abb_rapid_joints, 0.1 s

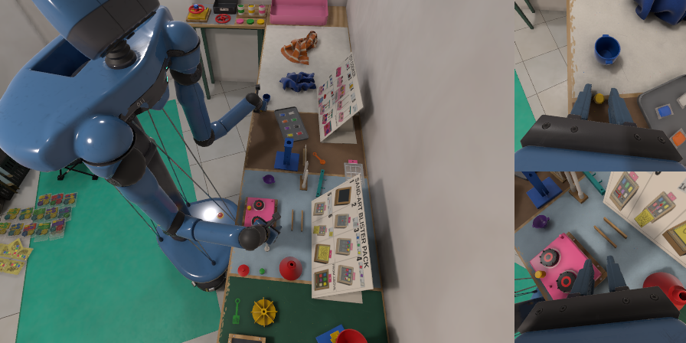R joints 2 1 110 37 -93 120, 498 -92 109, 27 59 -77, 91 -42 0, 26. L joints 61 -6 104 -17 -63 -152, 250 637 20, 5 61 -79, 100 -7 1, 33. Torso joints 694. Base. Camera 571 -525 1191, -17 52 -84, 96 26 -3
T_ROB_R: MoveAbsJ [2.5,1.2,110.2,37.2,-92.9,120.3], vmax, fine, tool0;
T_ROB_R: g_MoveTo 26.0;
T_ROB_L: MoveAbsJ [60.8,-6.2,103.9,-16.7,-63.0,-151.7], vmax, fine, tool0;
T_ROB_L: g_MoveTo 32.8;
Set_torso [694.3];
Set_base [0.0,0.0,0.0];

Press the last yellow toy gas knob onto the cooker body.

T_ROB_L: g_MoveTo 0.0;
Set_base [0.1,-0.1,0.0];
